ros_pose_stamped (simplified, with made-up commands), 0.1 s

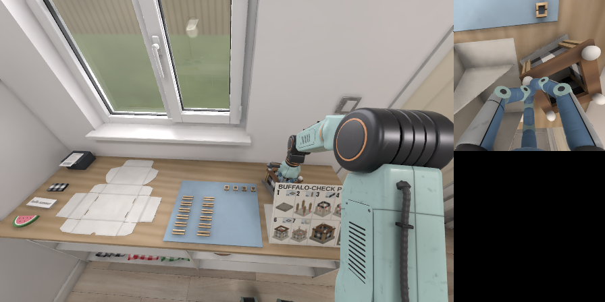R 513 -40 156, 1 -1 -100, 82 -57 1, 1, tips 0 4 140, 10 4 145, -10 4 144. Base. Camera 54 215 790, 73 5 -69, 6 -100 0
pose: {position: {x: 0.5129, y: -0.0404, z: 0.1557}, orientation: {x: 0.886, y: 0.464, z: 0.002, w: 0.006}}
gripper: {position: 0.0011}
thumb: {thumb_x: 0.0000, thumb_y: 0.0045, thumb_z: 0.1396}
index: {index_x: 0.0097, index_y: 0.0041, index_z: 0.1451}
middle: {middle_x: -0.0097, middle_y: 0.0042, middle_z: 0.1436}
base: {forward: 0.0000, left: 0.0000, turn_left: 0.000}

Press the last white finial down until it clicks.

pose: {position: {x: 0.5127, y: -0.0403, z: 0.1535}, orientation: {x: 0.886, y: 0.464, z: 0.000, w: 0.004}}
gripper: {position: 0.0367}
thumb: {thumb_x: 0.0000, thumb_y: 0.0214, thumb_z: 0.1261}
index: {index_x: -0.0248, index_y: -0.0143, index_z: 0.1131}
middle: {middle_x: 0.0213, middle_y: -0.0122, middle_z: 0.1157}
base: {forward: -0.0002, left: 0.0002, turn_left: 0.000}
